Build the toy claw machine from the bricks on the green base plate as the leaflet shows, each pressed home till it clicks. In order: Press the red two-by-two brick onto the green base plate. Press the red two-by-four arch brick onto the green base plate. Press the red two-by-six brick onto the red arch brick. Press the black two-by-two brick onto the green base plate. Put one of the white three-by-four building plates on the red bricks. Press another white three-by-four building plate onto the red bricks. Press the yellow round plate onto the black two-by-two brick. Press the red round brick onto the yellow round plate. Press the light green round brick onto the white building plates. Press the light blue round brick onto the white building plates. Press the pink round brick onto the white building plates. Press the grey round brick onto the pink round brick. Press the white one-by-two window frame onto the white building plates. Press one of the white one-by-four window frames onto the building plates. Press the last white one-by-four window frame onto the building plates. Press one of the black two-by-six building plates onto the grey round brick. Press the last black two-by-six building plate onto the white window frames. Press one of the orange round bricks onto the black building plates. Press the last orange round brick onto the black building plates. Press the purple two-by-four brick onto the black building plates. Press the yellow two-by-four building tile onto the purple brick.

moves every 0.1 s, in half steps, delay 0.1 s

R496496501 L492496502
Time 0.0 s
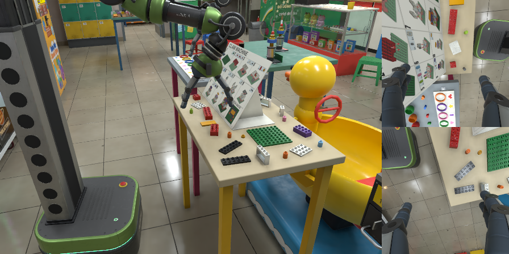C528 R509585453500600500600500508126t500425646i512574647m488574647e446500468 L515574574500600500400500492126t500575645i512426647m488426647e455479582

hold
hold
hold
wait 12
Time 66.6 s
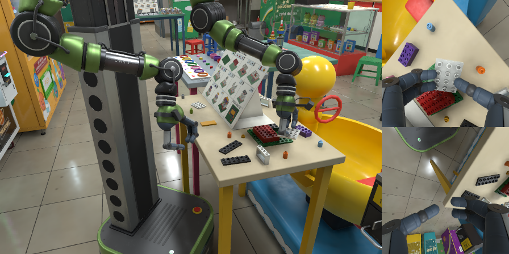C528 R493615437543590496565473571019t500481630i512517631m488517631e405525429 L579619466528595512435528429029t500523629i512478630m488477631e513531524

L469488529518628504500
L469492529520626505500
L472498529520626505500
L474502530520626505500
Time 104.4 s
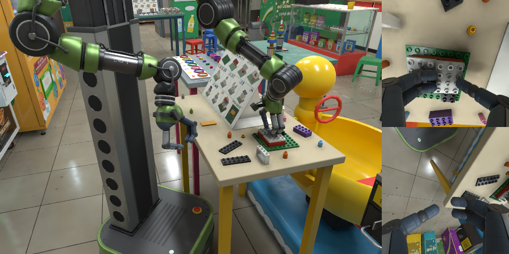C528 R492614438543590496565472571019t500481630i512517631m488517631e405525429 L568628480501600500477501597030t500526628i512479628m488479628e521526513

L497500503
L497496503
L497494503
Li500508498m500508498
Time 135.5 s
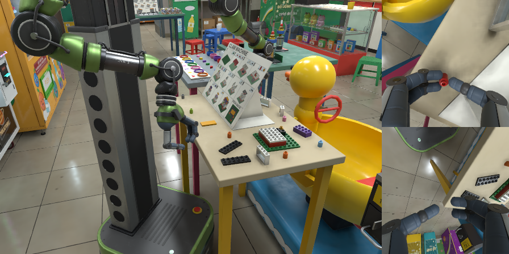C528 R493614438542590496565473571019t500481630i512517631m488517631e405525429 L574634592500600500429500430009t500513630i512487631m488487630e533521568

Lt500499500i500501500m500500501
Lt500498498i500501499m500501499
Lt500496497i500502498m500502498
hold
Li500504498m500503498
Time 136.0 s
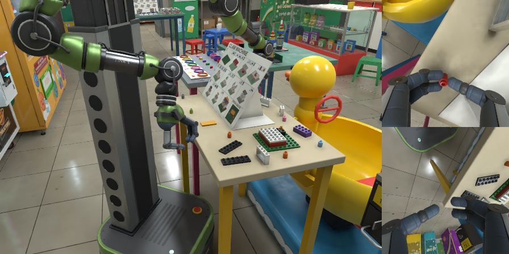C528 R493614438542590496565473571019t500481630i512517631m488517631e405525429 L574634592500600500429500430006t500512629i512488631m488488631e533521568

hold
hold
L499492499
L499486499
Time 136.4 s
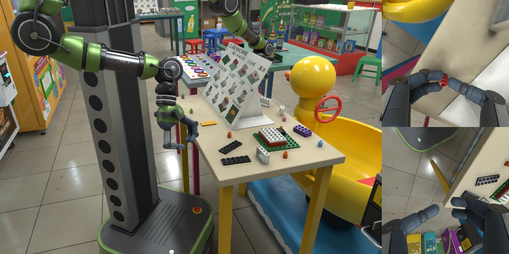C528 R493614438542590496565473571019t500481630i512517631m488517631e405525429 L574633592500600500429500430006t500512629i512489631m488488630e532521568

L499478499
L500472497500504497500
L508466486503514494500
L521458470506532491500
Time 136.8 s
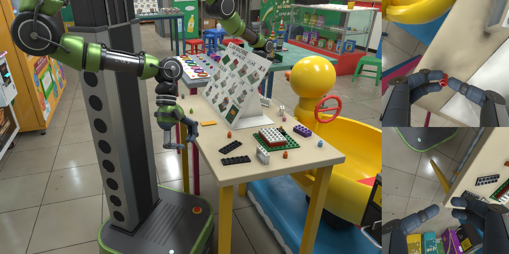C528 R493614438542590496565473571019t500481630i512517631m488517631e405525429 L575629591501600500427501432006t500512629i512489631m488488630e527525564

L539450437508558486500
L552446406510584479500
L559452379510604476500
L559462362508614477500
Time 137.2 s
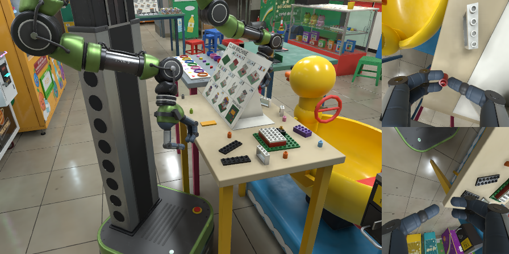C528 R493614438542590496565473571019t500481630i512517631m488517631e405525429 L584620577513599503405513471006t500512629i512489631m488488630e518530551

L554476352505618480500
L547488348500616483500
L539492345498614487500
L529492344497612489500
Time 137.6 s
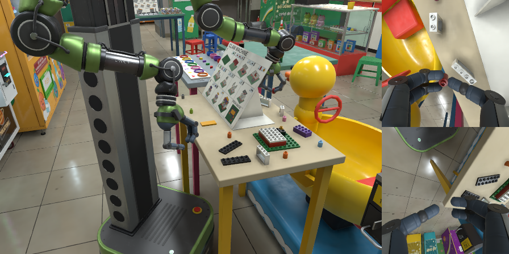C528 R493614437542590496565473571019t500481630i512517631m488517631e405525429 L593617550522597492411523540006t500512629i512489631m488488630e515532542

L520488341497612492500
L513486340497612494500
L509488339501614499500
L500494339504616501500
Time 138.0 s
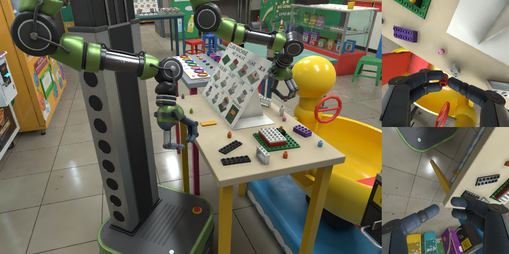C528 R493614437542590496565473571019t500481630i512517631m488517631e405525429 L596615521514597478458526587006t500512629i512489631m488488630e515532536

L485500343511618503500
L467504353516618501500
L449508372521612498500
L438512395521602495500
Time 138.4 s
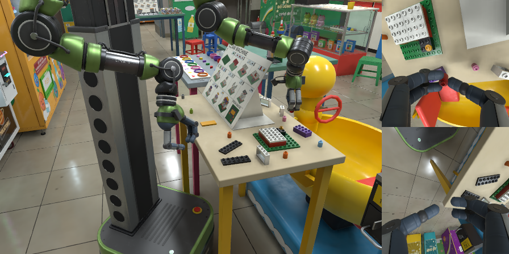C528 R493615437542590496565473571019t500481630i512517631m488517631e405525429 L593616497499598481519519596006t500512629i512489631m488488630e517530529

L439522425520584494500
L451528450514562494500
L470528474508536497500
L487522490
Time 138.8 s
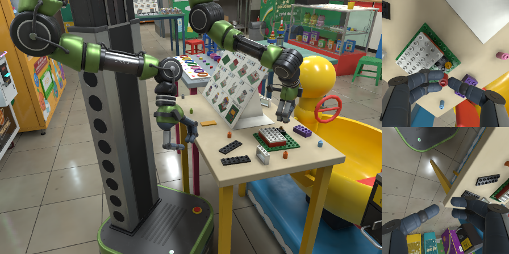C528 R492614437543590496565472571019t500481630i512517631m488517631e405525429 L583621484496600495564506576006t500512629i512489631m488488630e512531524

L497512497
hold
L499500501499500499500
hold
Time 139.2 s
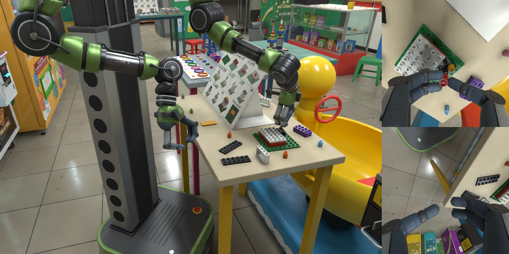C528 R493615437542590496565473571019t500481630i512517631m488517631e405525429 L582622483496600496566506575006t500512629i512489631m488488630e512531524

hold
hold
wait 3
L500498503
hold
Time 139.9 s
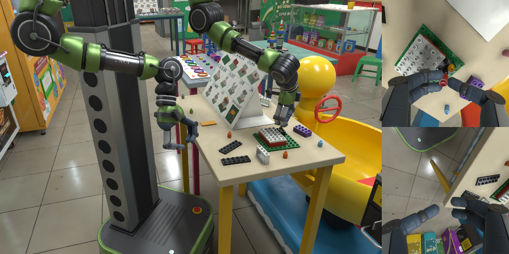C528 R493614437543590496565473571019t500481630i512517631m488517631e405525429 L582622484496600495566506575006t500512629i512489631m488488630e512531524

hold
Lt500498499m500504498
L499500501
hold
L499502501
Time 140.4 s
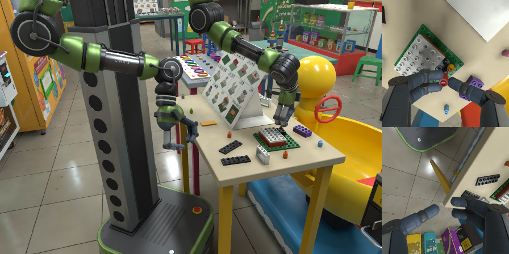C528 R493615437542590496565473571019t500481630i512517631m488517631e405525429 L582622484496600495566506575006t500512629i512489631m488488630e512531524

L500512500t500498500i500502499m500503499
L501524501
L501524501
L500516503
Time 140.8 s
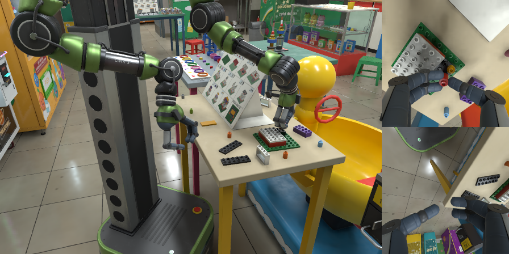C528 R493614437542590496565473571019t500481630i512517631m488517631e405525429 L583625484496600495566506575007t500512630i512489631m488488631e513530523

hold
hold
hold
L499500501
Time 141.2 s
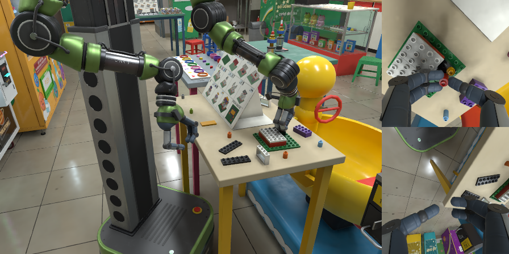C528 R493614437543590496565473571019t500481630i512517631m488517631e405525429 L583627484496600495566506575006t500512630i512489631m488489631e514530522

hold
hold
hold
L499500501
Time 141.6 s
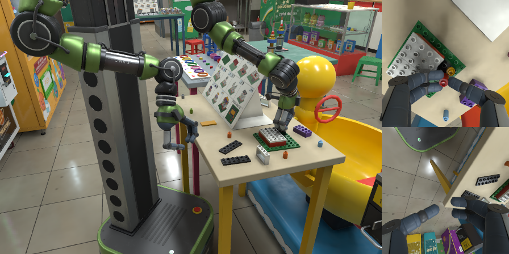C528 R493615437543590496565473571019t500481630i512517631m488517631e405525429 L583627484496600495566506575006t500512630i512489631m488489631e514530522

L499502501
L500506503m500502498
L500508503
L500510503
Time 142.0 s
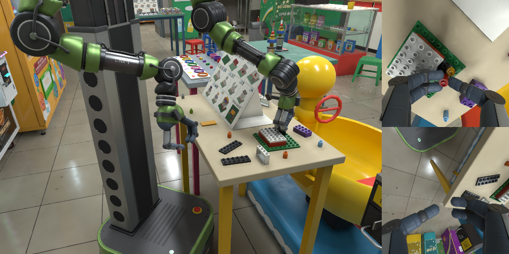C528 R492614437543590496565473571019t500481630i512517631m488517631e405525429 L583627484496600495566506575006t500512630i512489630m488488630e515530522

L500510503t500497499i500503499
Lm500504498
L499510501
hold
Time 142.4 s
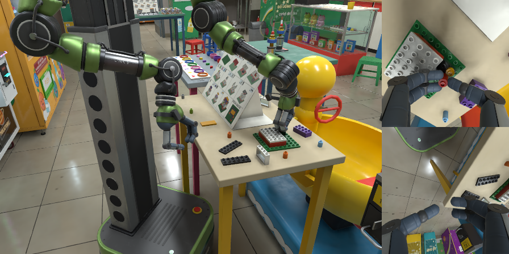C528 R492614437543590496565472571019t500481630i512517631m488517631e405525429 L583627484497600496566506575006t500511629i512488631m488488630e515530522

hold
hold
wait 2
L499504501t500499500i500502499m500502499
L499498501t500500501i500501500m500501500
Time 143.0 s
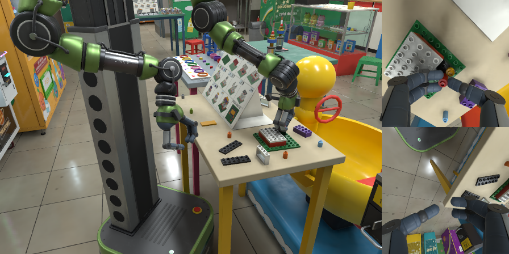C528 R492614437543590496565472571019t500481630i512517631m488517631e405525429 L583627484497600496566505575006t500511629i512488631m488488630e515530522

L499488501t500502500i500498500m500498500
L499478501t500503500i500497500m500497500
L499468501504500496500i500497500m500497500
L500466500508500491500t500502500
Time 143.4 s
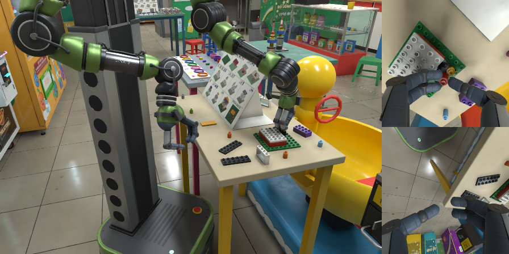C528 R493615437542590496565473571019t500481630i512517631m488517631e405525429 L583625484496600496566506575010t500513629i512486631m488486630e514530522

L510476498508500491500t500502500
L523490497
L521506495
L513516498t500501501
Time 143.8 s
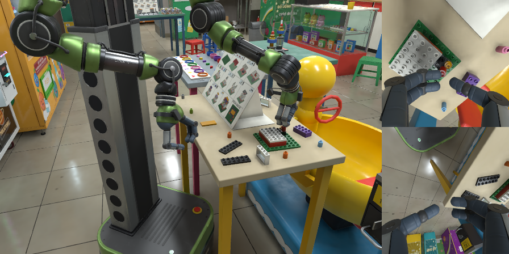C528 R492614437543590496565472571019t500481630i512517631m488517631e405525429 L585622484501600500566500575014t500516629i512485631m488484630e514530522

L501520501
L499514501
L499510501500500500500
Li500498502
